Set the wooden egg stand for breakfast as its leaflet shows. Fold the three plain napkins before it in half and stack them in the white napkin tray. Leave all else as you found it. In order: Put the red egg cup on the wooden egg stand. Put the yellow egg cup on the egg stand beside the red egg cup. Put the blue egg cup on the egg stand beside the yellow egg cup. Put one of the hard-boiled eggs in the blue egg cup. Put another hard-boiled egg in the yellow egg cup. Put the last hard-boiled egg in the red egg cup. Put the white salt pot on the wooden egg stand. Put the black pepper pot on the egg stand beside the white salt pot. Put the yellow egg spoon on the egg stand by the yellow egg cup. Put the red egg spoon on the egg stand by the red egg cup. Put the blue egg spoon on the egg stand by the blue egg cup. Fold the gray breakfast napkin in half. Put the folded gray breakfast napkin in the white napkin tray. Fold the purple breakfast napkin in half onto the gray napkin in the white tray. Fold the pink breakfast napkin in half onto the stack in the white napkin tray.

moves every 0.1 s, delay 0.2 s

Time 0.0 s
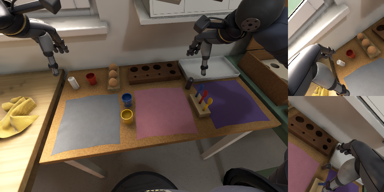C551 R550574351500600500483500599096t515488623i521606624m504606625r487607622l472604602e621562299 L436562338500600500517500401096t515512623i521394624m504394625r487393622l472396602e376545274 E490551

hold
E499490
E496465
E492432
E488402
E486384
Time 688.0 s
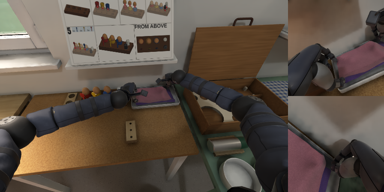C546 R542644415508598517486485598000t515542624i518554626m506544568r490542560l478540555e589586319 L491629378527591532509531405030t515484624i515422625m506456574r490460566l478461559e411584297 E488546

R492492499t501503499
R492492499501500501500
R492493499
R492495499
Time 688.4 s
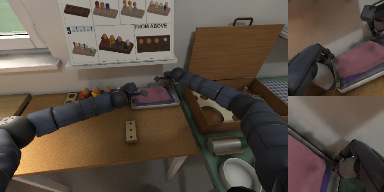C546 R539640415507598517486484598000t515542624i517554626m506544568r490542560l478540555e588585320 L491629378527591532509531405030t515484624i515422625m506456574r490460566l478461559e411584297 E488546

R491497499
R491498499
R492499499
R492500499
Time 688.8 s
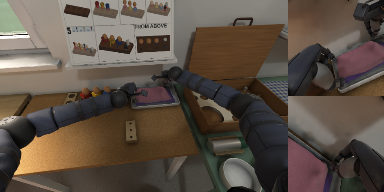C546 R535639415507598518486484598000t515542624i517554626m506544568r490542560l478540555e587585320 L491629378527591532509531405030t515484624i515422625m506456574r490460566l478461559e411584297 E488546

R492501500500500501500
R493502500
R496504500
R498505500
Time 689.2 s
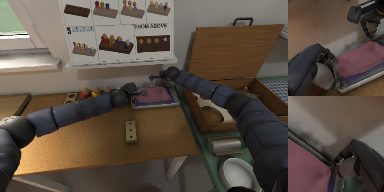C546 R532639415506598518486483598000t515542624i517554626m506544568r490542560l478540555e585585321 L491629378527591532509531405030t515484624i515422625m506456574r490460566l478461559e411584297 E488546

R499506500
R500506500
R501505500
R501505500
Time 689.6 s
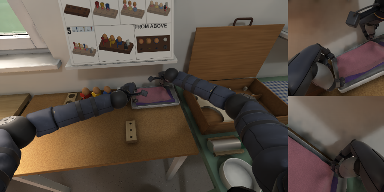C546 R531642415506598517486484598000t515542624i517554626m506544568r490542560l478540555e584586321 L491629378527591532509531405030t515484624i515422625m506456574r490460566l478461559e411584297 E488546

R501505500t501507498i501494498l501500499
R502504500i501493498m500500499r500500498
R502504500t501508498m500500498r500501498l500501498
R502504500i501493497m500500498r500501498
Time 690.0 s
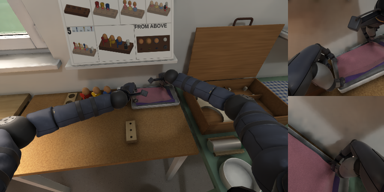C546 R532644415506598517486483598000t515543624i517553626m506544567r490541560l479540554e583587321 L491629378527591532509531405030t515484624i515422625m506456574r490460566l478461559e411584297 E488546

R502504500m500500498
R502504500i501493497
R502505500t501508498i501492498
R501505500r500500499
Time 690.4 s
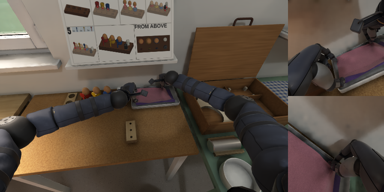C546 R533646415506598518486483598000t515543624i517553625m506544565r490542558l478541553e583588321 L491629378527591532509531405030t515484624i515422625m506456574r490460566l478461559e411584297 E488546

R501504500
R502504500
R503504500
R503504500
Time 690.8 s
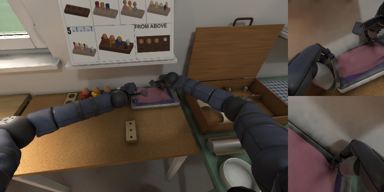C546 R533648415506598518486483598000t514543624i517553626m506544565r490542557l478541553e583588320 L491629378527591532509531405030t515484624i515422625m506456574r490460566l478461559e411584297 E488546

R503503501l500500499
R502503501i501491497
R502502500
R503501500l501500500
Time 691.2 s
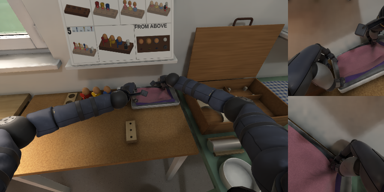C546 R535649415506598517486484598000t514543624i517553626m506544565r490542557l478541552e583589320 L491629378527591532509531405030t515484624i515422625m506456574r490460566l478461559e411584297 E488546

R503501500
R503501500
R504500501
R504500501
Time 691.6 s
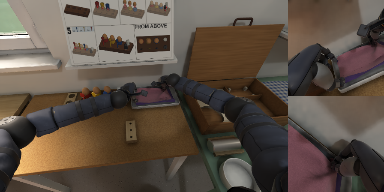C546 R536650415506598518486483598000t514543625i516553626m506544565r490542557l479541552e584589320 L491629378527591532509531405030t515484624i515422625m506456574r490460566l478461559e411584297 E488546

R503500501
R503500500
R504499500i501492497
R504500501
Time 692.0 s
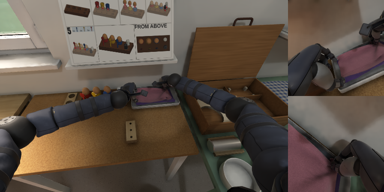C546 R537650416506598518486483598000t514543624i517553626m506544565r490542557l479541552e585589320 L491629378527591532509531405030t515484624i515422625m506456574r490460566l478461559e411584297 E488546

R504500501
R503500500
R503500500
R502500500
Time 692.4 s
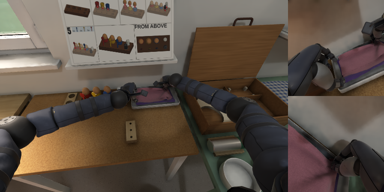C546 R539650416506598518486483598000t514543625i516553626m506544565r490542557l479541552e585588319 L491629378527591532509531405030t515484624i515422625m506456574r490460566l478461559e411584297 E488546

hold
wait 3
R501499500
hold
R500497500
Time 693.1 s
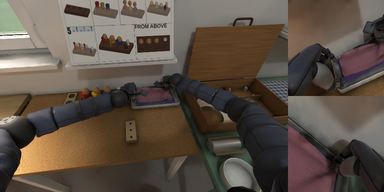C546 R540650416506598518486483598000t514543625i516553626m506544565r490542557l479541552e586588319 L491629378527591532509531405030t515484624i515422625m506456574r490460566l478461559e411584297 E488546

R499496500
R500494500
R500493500
R500492500
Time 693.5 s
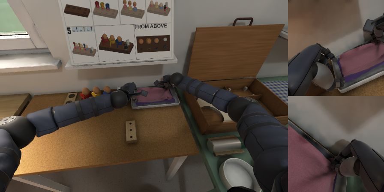C546 R540648416506598518486483598000t514543625i516553626m506544565r490542557l479541552e586588319 L491629378527591532509531405030t515484624i515422625m506456574r490460566l478461559e411584297 E488546

R499492500
R500492499
R500492499
R500492498
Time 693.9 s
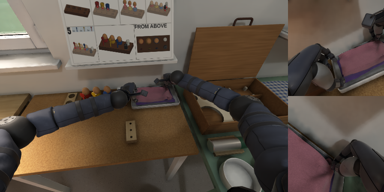C546 R540645416506598518486483598000t514543625i516553626m506544565r490542557l479541552e587586319 L491629378527591532509531405030t515484624i515422625m506456574r490460566l478461559e411584297 E488546

R500492496
R500492493
R500491491t501505498i501495498
R501492489t501504498m500500501r500500501l500499501
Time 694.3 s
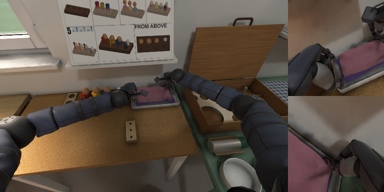C546 R539641414506598518486483598000t514543625i516553626m506544565r490542557l479541552e590585319 L491629378527591532509531405030t515484624i515422625m506456574r490460566l478461559e411584297 E488546

R500492488m500500502r500499502l500499502
R500494487501500500500i501495499m500500502r500499502
R501495486i501496499m500500502r500500502e512503491
R502496483501499501500t501504499l501500501
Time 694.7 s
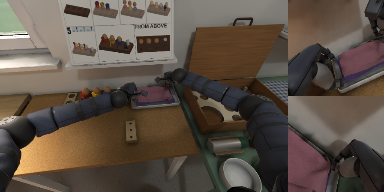C546 R540638409506598519486482597000t514543624i517554626m506544566r490541559l478540554e594584317 L491629378527591532509531405030t515484624i515422625m506456574r490460566l478461559e411584297 E488546

R502497482502499502500
R502498482
R501499482501500501500
R501498483502500501500t501504498
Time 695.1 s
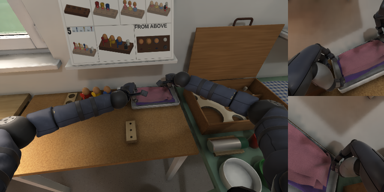C546 R540636401504598521486480597000t514542624i517553626m506544568r490542560l479540554e601585312 L491629378527591532509531405030t515484624i515422625m506456574r490460566l478461559e411584297 E488546

R502498484502500501500
R502498487501500501500
R502500490501500501500
R501500494t501503499i501497499
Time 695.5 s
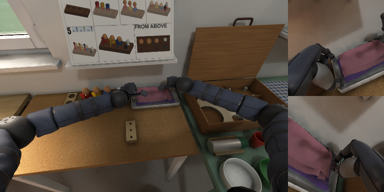C546 R541636395503597524486477596000t514542624i517553626m506544568r490542560l479540554e606585308 L491629378527591532509531405030t515484624i515422625m506456574r490460566l478461559e411584297 E488546

R500500497
hold
Ri500497499
hold
hold
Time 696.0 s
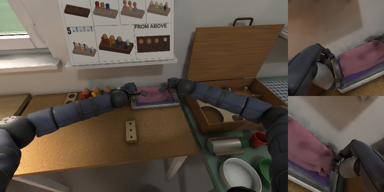C546 R541636393502597524486476596000t514542624i517553626m506544568r490542560l479540554e607585307 L491629378527591532509531405030t515484624i515422625m506456574r490460566l478461559e411584297 E488546

R500499499t500498500i499502500m500500501r500499501l500500501 L500500499t500509500i500492500
R500499498500500501500t500476503i498523503m500499503r500499503l500500502 L499500498500499501500t500517500i500483500
R500498495500499501500t500454502i498546500m500500505r500499505 L498499495t500523500i500480500
R500497492500499501500t500450498i499548496m500500505r500499505l500500502 L498499492t500520498i500481498
R501496488500499502500t501467495m500500503r499500502 L495499489501500501500t500512498
R501495484500498503500m500500502r500500501l500500502 L494498485
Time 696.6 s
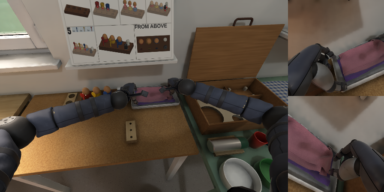C546 R541635391501597524485476596041t514510627i515587628m506544572r491541564l479540556e608585306 L490629376526591532509531405060t515504625i515403626m506456574r490460566l478461559e410584296 E488546

R501494481500497503500i500504499 L494498481501499501500
R502493480501498504500 L493497480i500499500
R502493479501498504500l500499501 L492497479501499502500e488498493
R501493479500497504500 L491498479
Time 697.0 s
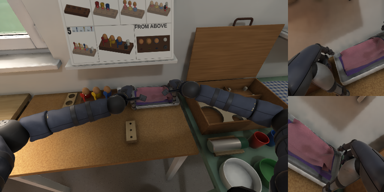C546 R542633384496597525484475595073t515487622i515606624m506544574r490540566l479540558e614583301 L487628369524591534510532406071t515512623i515395624m506456574r490460566l478461559e405585293 E488546

R501493478500497504500t500501500i500499500 L491498479500499502500
R501495477500497503500t500501501 L490498478500499502500
R500496476500497503500 L488499478501499502500
R500497475500497503500 L487500478501499501500
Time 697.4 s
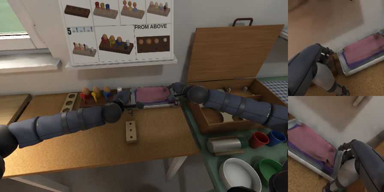C546 R542630375489596526482473594072t515488622i515606623m506544574r491540566l478539559e620580295 L483627360521591535510534406072t515512623i515394624m506456574r490460566l478461559e399585289 E488546

R499497475500497503500 L485500479500499501500e485498489
R499498474500497503500 L483500480500498502500e485496489
R499499473500497503500 L483501480e485498487
R499499474500497503500e509499483 L483501480501499502500
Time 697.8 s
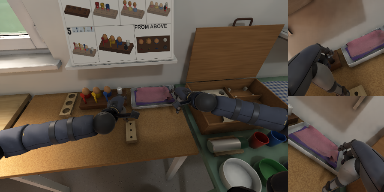C546 R541628364484595525479472593072t515488623i515605623m506544574r491540566l478539559e625576288 L477627351519591537511535407072t515512623i515394624m506456574r490460566l478461559e393585284 E488546

R499499476500497502500e506511479 L484501481
R499499478500498502500e505517476 L485501482500499501500
R499500479500498502500e504517476 L485501483500498501500
R499500480500498502500e503517476 L484501482500499502500
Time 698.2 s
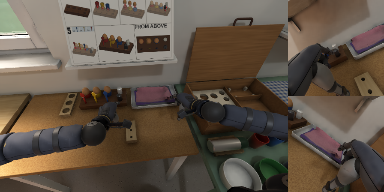C546 R541628352479595525476470592072t515488623i515605623m506544574r491540566l478539559e629579279 L469627342516591538512536408072t515512623i515394624m506456574r490460566l478461559e386585277 E488546

R500499483500498502500e502514478 L484501482500499502500
R500500487e501510483 L485501483
R500500491500499501500e500506489 L488501487500499501500
R500500495e500503494 L491501491
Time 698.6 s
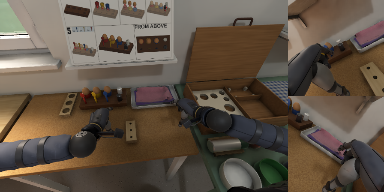C546 R540627344476594524474469592072t515488623i515605623m506544574r491540566l478539559e630585270 L462627334513591539513537408072t515512623i515394624m506456574r490460566l478461559e380584270 E488546

Re500501498 L495501494
L497500497
hold
L499500499
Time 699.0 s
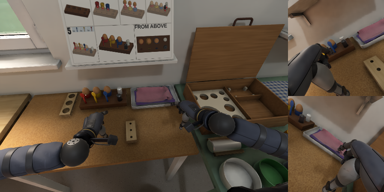C546 R540627342475594524474469591072t515488623i515605623m506544574r491540566l478539559e630586268 L459628330512591539513537408072t515512623i515394624m506456574r490460566l478461559e378583267 E488546

hold
L500500500
hold
hold
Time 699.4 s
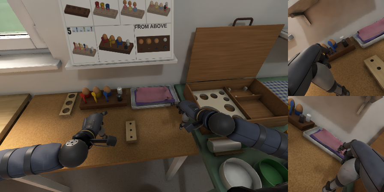C546 R540627342475594524474469591072t515488623i515605623m506544574r491540566l478539559e630586268 L458628330512591539513537408072t515512623i515394624m506456574r490460566l478461559e378583267 E488546

hold
hold
hold
hold
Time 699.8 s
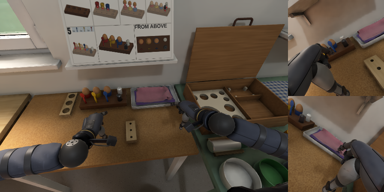C546 R540627342475594524474469591072t515488623i515605623m506544574r491540566l478539559e630586268 L458628330512591539513537408072t515512623i515394624m506456574r490460566l478461559e378583267 E488546

hold
hold
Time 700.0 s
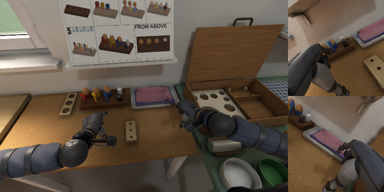C546 R540627342475594524474469591072t515488623i515605623m506544574r491540566l478539559e630586268 L458628330512591539513537408072t515512623i515394624m506456574r490460566l478461559e378583267 E488546

hold
hold
hold
hold
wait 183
done
